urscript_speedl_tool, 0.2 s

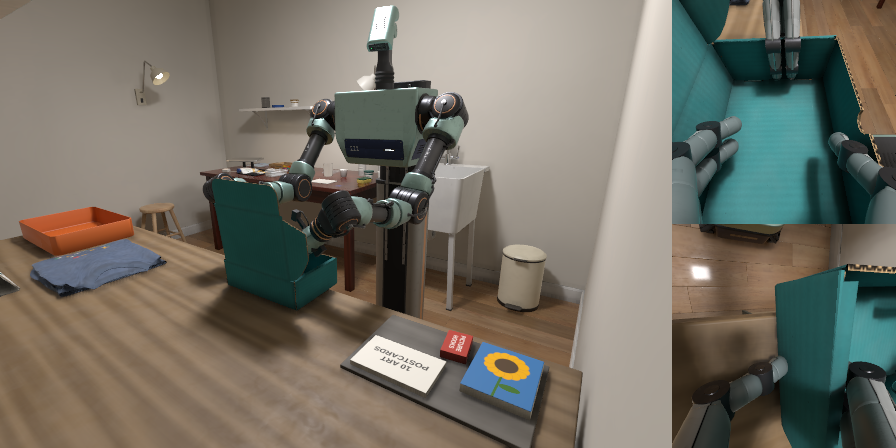R -248 406 946, 36 91 -23, 75 -42 -51, 3, tips 0 -5 141, 12 16 145, -12 15 147. L -134 366 866, -60 68 41, 61 6 79, 82, tips 0 51 145, 12 -47 147, -12 -51 147. Base. Camera 1230, -1 29 96, 100 2 0

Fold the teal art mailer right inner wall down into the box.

speedl(in_tool([0.000, 0.000, 0.000, 0.00, 0.00, 0.00]), a=5) # right
rq_move(255) # right
set_thumb([0.000, 0.000, -0.006]) # right
set_index([0.000, 0.000, 0.000]) # right
set_middle([0.000, -0.006, -0.006]) # right
speedl(in_tool([0.155, -0.017, 0.027, 0.00, 0.97, -0.15]), a=5) # left
rq_move(82) # left
set_thumb([0.000, 0.000, 0.000]) # left
set_index([0.000, 0.000, 0.000]) # left
set_middle([0.000, 0.005, 0.001]) # left
set_base([0.000, 0.000, 0.00])
